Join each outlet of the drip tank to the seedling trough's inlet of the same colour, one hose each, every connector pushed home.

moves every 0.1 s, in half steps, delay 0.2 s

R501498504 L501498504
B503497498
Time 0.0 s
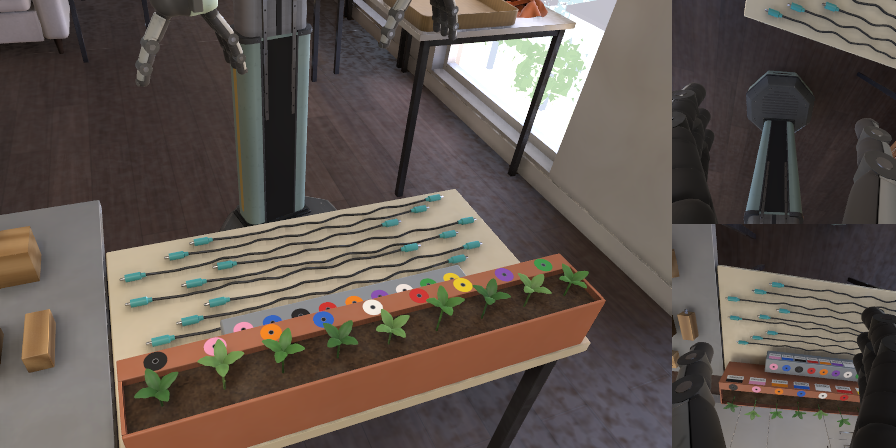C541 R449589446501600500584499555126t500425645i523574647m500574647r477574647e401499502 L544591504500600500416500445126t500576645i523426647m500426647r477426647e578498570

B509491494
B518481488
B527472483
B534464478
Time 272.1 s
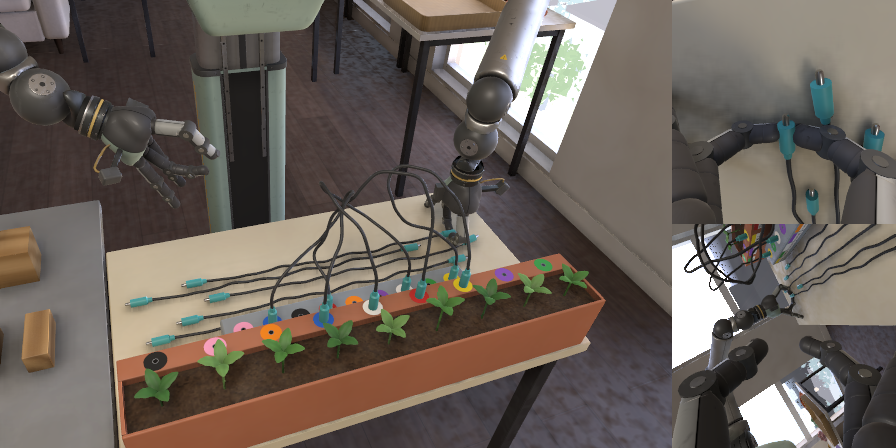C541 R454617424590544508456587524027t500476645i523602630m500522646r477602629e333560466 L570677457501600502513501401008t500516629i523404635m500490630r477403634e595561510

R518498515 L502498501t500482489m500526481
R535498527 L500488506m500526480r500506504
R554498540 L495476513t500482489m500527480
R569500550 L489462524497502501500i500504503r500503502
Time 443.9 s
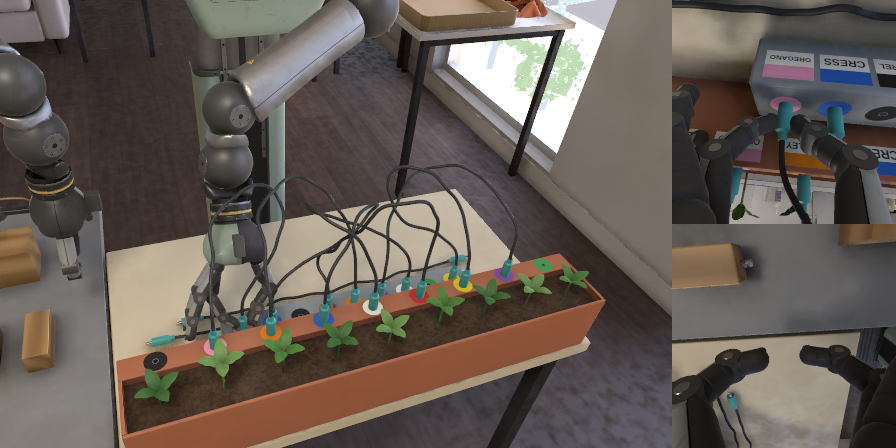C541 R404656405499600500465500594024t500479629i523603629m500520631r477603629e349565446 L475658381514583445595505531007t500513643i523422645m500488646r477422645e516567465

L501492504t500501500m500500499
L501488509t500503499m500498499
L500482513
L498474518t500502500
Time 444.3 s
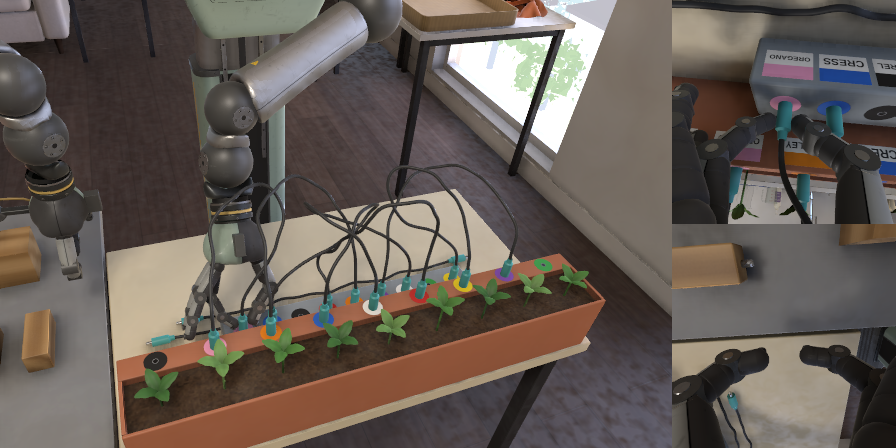C541 R404656405499600500465500594024t500479629i523603629m500520631r477603629e349565446 L475657381514583446595505531012t500515644i523421645m500486646r477421645e517568465

L494464528i500496498m500498500r500496498
L492458540t500502501i500487492m500498501r500487492
L488458553t500502501i500483490m500498501r500486492
L481462567t500502501i500484490m500498501r500487491e507474498
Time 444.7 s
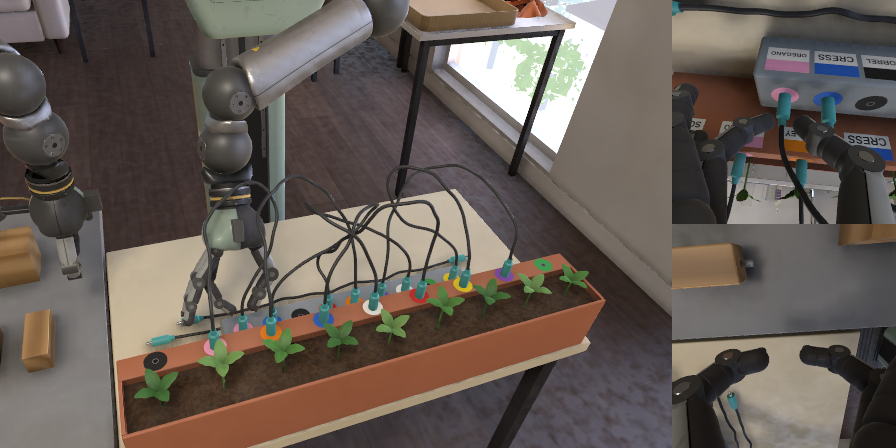C541 R404656405499600500465500594024t500479629i523603629m500520631r477603629e349565446 L473651385514583445595505531016t500518643i523419644m500484645r477419644e521564464

L475468578t500502501i500488491r500488492e497470497
L473472582i500493494r500490493e489472496
L475478578e477464498
L480484563r500497497e476456502
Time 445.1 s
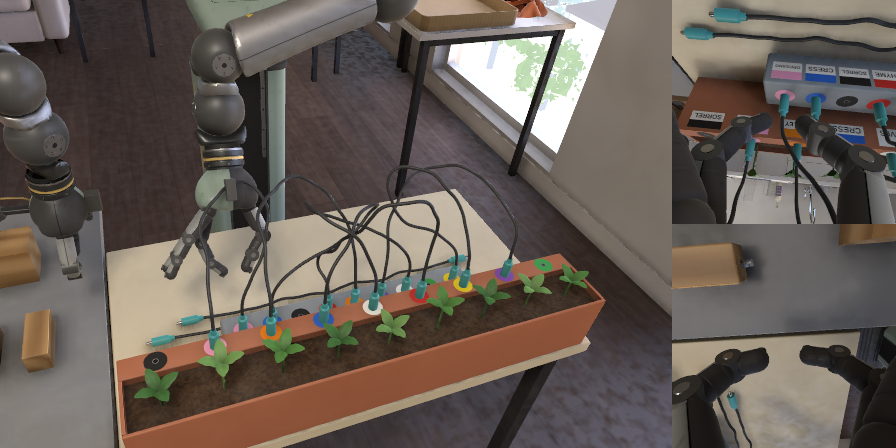C541 R404656405499600500465500594024t500479629i523603629m500520631r477603629e349566446 L468643400513583445595505531020t500520644i523401633m500482646r477402633e522557464

L488490545i500496496
L496496522
hold
Li500497498
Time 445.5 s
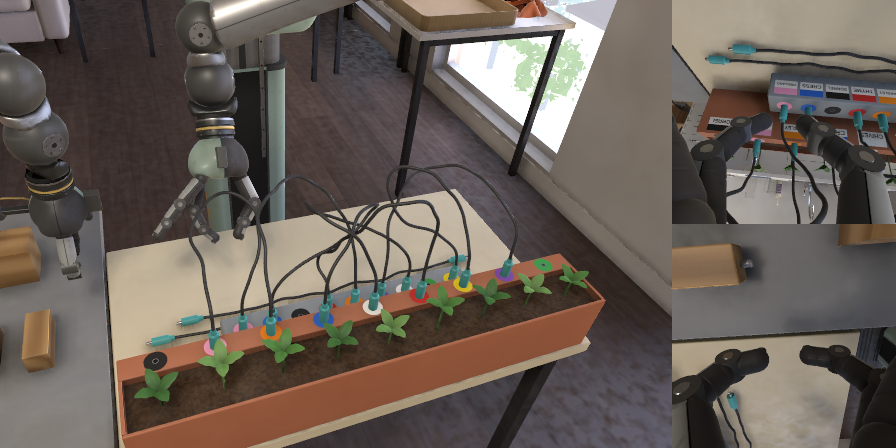C541 R404656405499600500465500594024t500479629i523603629m500520631r477603629e349565446 L464640412513583445595505531020t500520644i523400632m500482647r477398630e519551464

hold
Li500497497
hold
R503498503 L501498504i500499499
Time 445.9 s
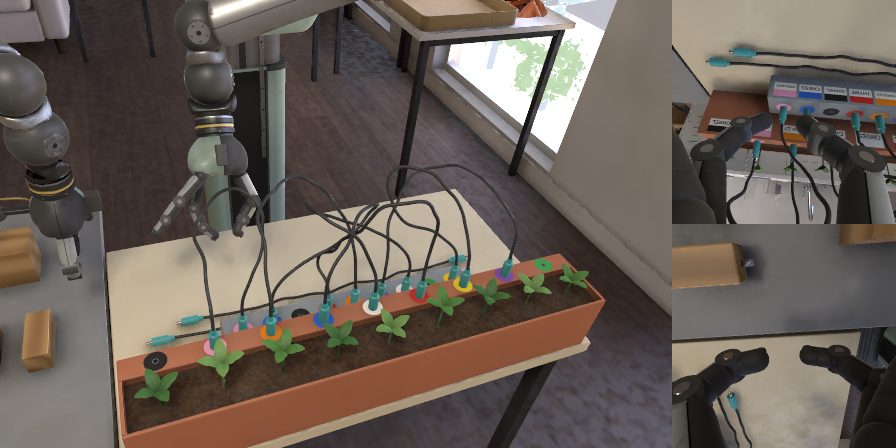C541 R404656405499600500465500594024t500479629i523603629m500520631r477603629e349565446 L464641412514583446595505531020t500520645i523399631m500482647r477398629e519552464

R514498507 L502496513497506497500e497490501
R531500515e519490483 L505494527494514494500e495474502
R557502524e531480471 L510492544489522488500e501466504
R580502532e546476459 L517492555486530485500e501466504
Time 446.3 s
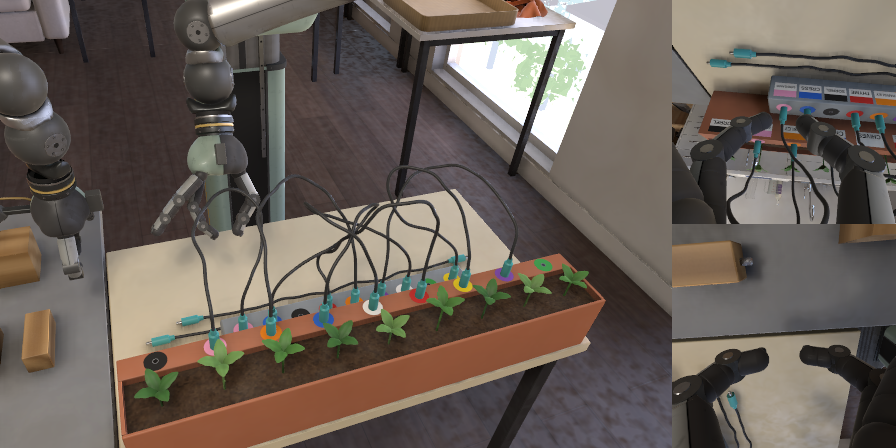C541 R405656405499600500465500594024t500479629i523603629m500520631r477603629e350565445 L464641413513582445595504530020t500520645i523397629m500482647r477398629e519551465

R591504536e560472451 L523490555483536481500
R596504536e571472449 L528486546481540481500
R591506530e574484452 L532486535479540480500
R583512518e572502459 L536484525480540478500
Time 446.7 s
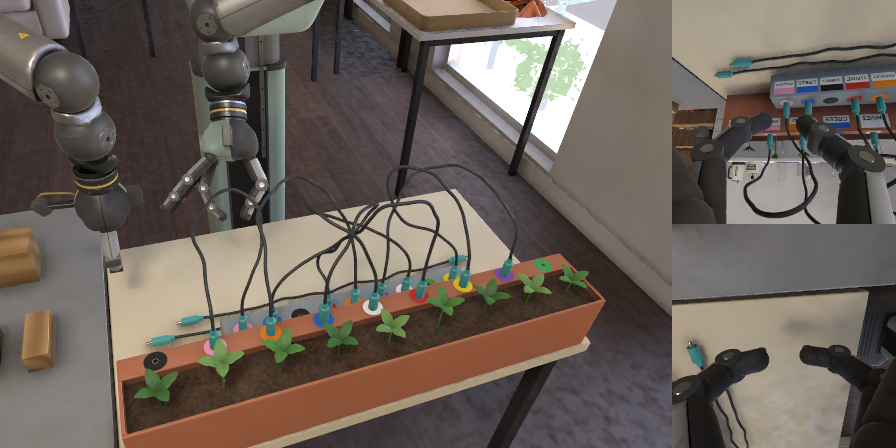C541 R420658411499600500465500594024t500479629i523603629m500520631r477603629e359560437 L467639423509575435600495508020t500520645i523397629m500482647r477398629e520543466

R566520494e562512469 L534484523482540479500e540486506
R552524465 L535482521482538479500e553488506
R540530446 L535484521481540481500
R530532439 L535486521481540481500
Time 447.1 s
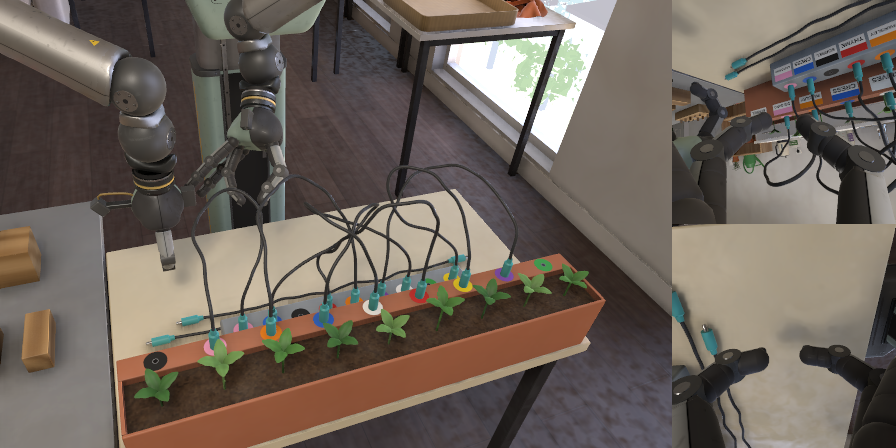C541 R438661414498600500465499594024t500479629i523603629m500520631r477603629e375559428 L474635428498564423595478480020t500520645i523397629m500482647r477398629e526538467

R522526449 L529486519484532484500
R515518463 L520488516489524488500e545462522
R510514472 L514490515491520490500e531460521
R511512474 L514492514491518490500e501444522
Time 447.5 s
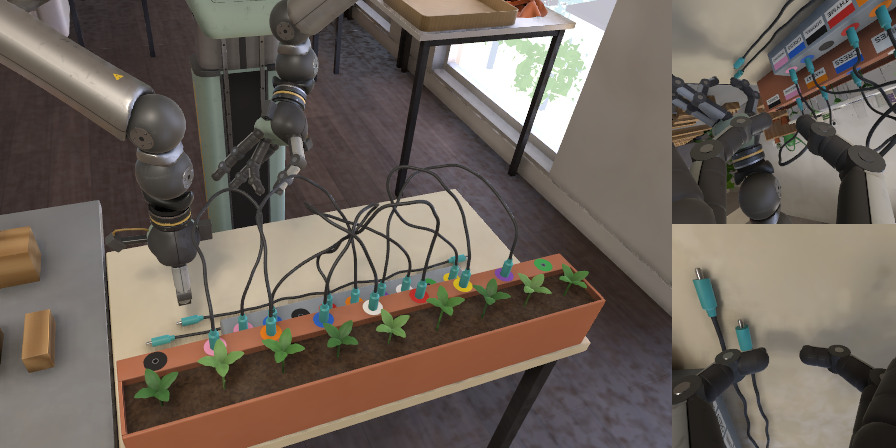C541 R445667402498600501465499594024t500479629i523603629m500520631r477603629e385563425 L481632432485555418582461459021t500520645i523397629m500482647r477398629e538532470

R509508480 L514492514493518491500e510458520
R506504489 L511490510494516494500e547494517
R505502493 L507490511495516496500e593542518
R506502494 L507490509493516495500e626582527
